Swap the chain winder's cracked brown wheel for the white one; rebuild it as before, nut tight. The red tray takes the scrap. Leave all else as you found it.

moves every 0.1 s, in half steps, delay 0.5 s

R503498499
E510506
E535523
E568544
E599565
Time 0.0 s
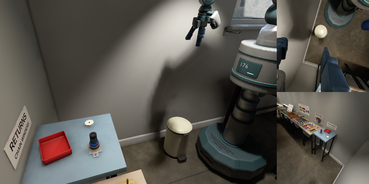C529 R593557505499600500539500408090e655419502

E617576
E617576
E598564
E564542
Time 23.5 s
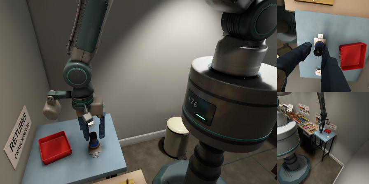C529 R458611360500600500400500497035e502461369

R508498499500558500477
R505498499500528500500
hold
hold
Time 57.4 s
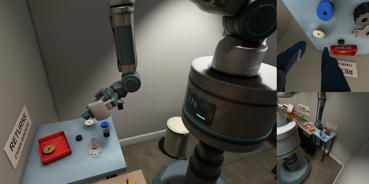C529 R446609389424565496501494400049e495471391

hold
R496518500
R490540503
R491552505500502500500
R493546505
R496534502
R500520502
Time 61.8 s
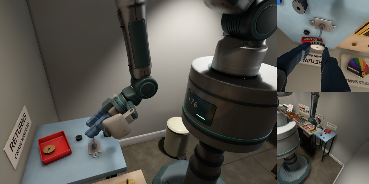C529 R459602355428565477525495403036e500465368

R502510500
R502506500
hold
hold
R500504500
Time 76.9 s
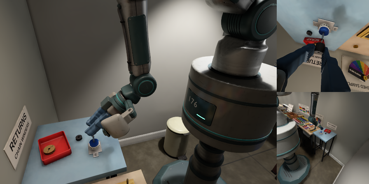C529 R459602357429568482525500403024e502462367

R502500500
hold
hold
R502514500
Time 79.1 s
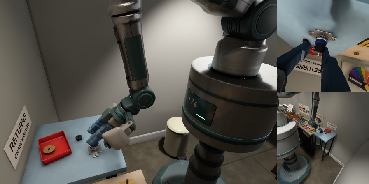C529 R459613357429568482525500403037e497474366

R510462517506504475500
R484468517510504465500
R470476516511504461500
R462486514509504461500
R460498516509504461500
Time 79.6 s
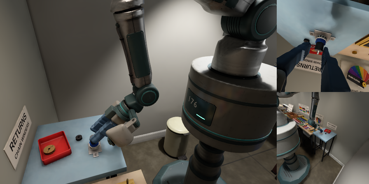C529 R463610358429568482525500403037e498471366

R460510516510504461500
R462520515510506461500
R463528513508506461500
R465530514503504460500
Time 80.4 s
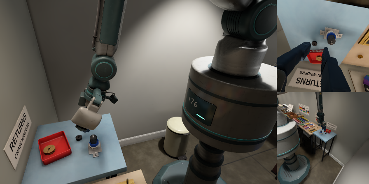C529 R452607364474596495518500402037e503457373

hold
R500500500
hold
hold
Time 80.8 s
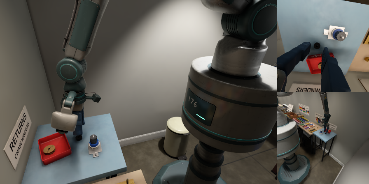C529 R445613367497600494515494401037e497468377

hold
hold
hold
R502516500
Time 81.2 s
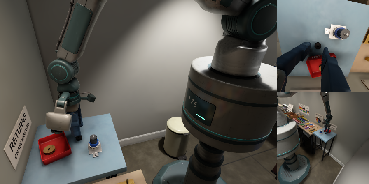C529 R444614367501600492515492402037e496470378

R502534500
R504544501500502500500
R502536502
R502526502
R502516502
R502506500
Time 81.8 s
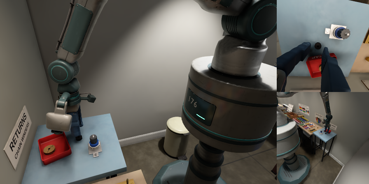C529 R444615367501600492515492402037e496471378

R502502500
R502500500
hold
R502500500500500500478
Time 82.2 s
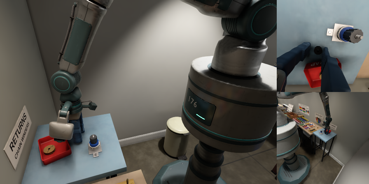C529 R444624368501600492514492401037e493477378

hold
hold
hold
hold
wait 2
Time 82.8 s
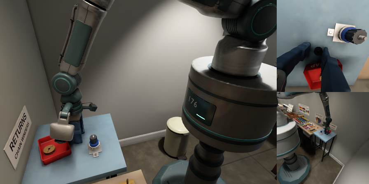C529 R444625368501600492515492401037e493478378

hold
R504484501500478500500
R508468501500452500500
R509458504500424500500
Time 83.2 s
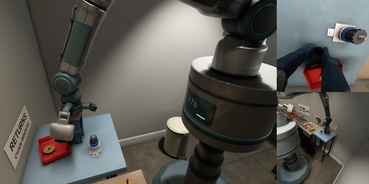C529 R444625368501600492515492401024e493478378

R513460504501402498500
R515464505501390498500
R519466504500388500500
R524468503500388500500
R523468500500388500500
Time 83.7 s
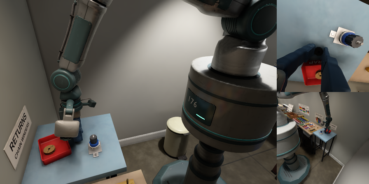C529 R444621368502600492537492407024e494476378

R525472500501388497500
R526474497502386498500
R527476494500386500500
R523474492500386500500
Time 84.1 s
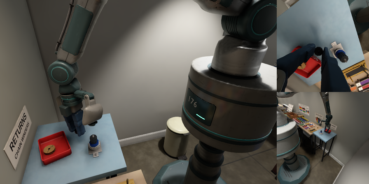C529 R448613369507600497595493471024e497468377

R523476492500386500500
R522478490500388500500
R522484486500400500500
R525490483500418500500
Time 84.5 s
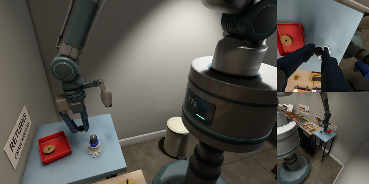C529 R453608368507600504586492550024e500463374

R526502482500448500500
R524508487500478500500
R516508491
hold
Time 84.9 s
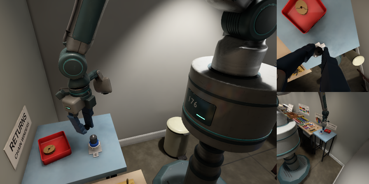C529 R457604367502600507532492594024e503458372

R502498500500500500500
hold
hold
R502504500
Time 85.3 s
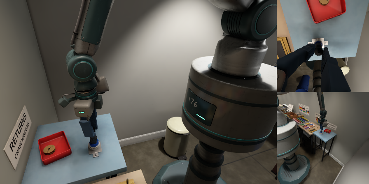C529 R462605363500600508501492600024e505456368

R502510500
R502512500
R502508500
hold
R502500500
hold
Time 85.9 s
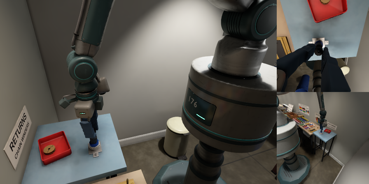C529 R462606363500600508501492600024e504457368

hold
R502502500
R502504500
hold
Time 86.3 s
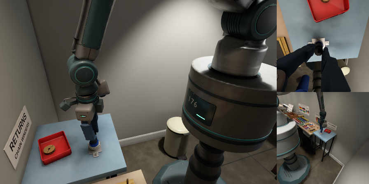C529 R462608363500600508501492600024e504458368

hold
R502498500
hold
R502498500500504500500
R504496502498526500500
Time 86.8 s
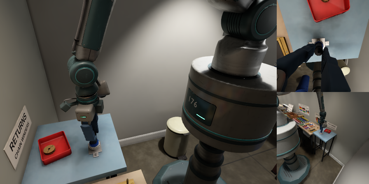C529 R462609363500600508501492600024e503459368

R508496502496554500500
R510496499496584500500
R511498495497602503500
R512498493495612504500
R511498491496612505500
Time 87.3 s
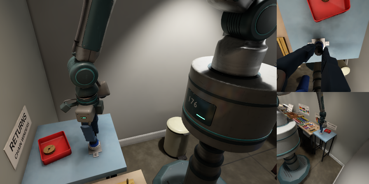C529 R462609363500600508504492600024e503459368

R507498490497612506500
R505498489498612506500
R503498488497610507500
R500498488499610508500
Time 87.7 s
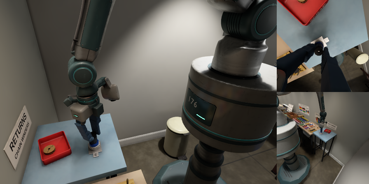C529 R463609363503600506553494585024e503459368

R498498490500610506500
R496498491501612504500
R494498492502612504500
R493498493502612503500
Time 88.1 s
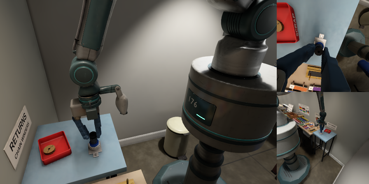C529 R465609360503600501600497509024e503458369

R491498495503612503500
R490498497505612503500
R489498500505612504500
R490498503504614503500
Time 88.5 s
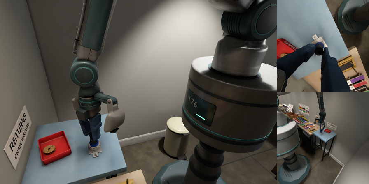C529 R464609358501600499575498434024e504458368

R490498505504614502500
R491498507504614501500
R493498508503616501500
R495498509503616500500
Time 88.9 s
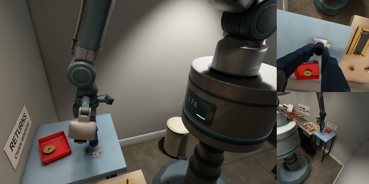C529 R462610357501600499504499400024e503459367

R498498512504616501500
R500498513504616502500
R503498513502616500500
R506498512500616500500
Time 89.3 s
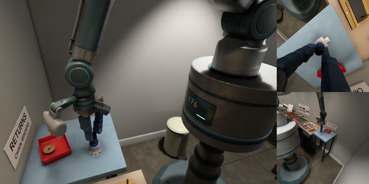C529 R459610358500600499429499430024e503460368

R508498511502616502500
R508498510503612501500
R509498506501596502500
R507498504501574501500
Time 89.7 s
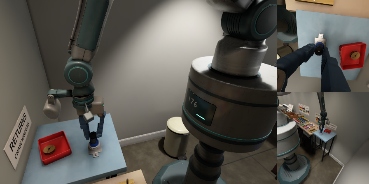C529 R459610360499600500400499507024e502460369

R506498502502542501500
R502498501502516501500
R502498501
R502498501500500500500
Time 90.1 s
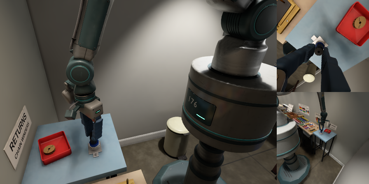C529 R460610362500600500430499571024e502459370

hold
hold
R502498501498500499510
hold
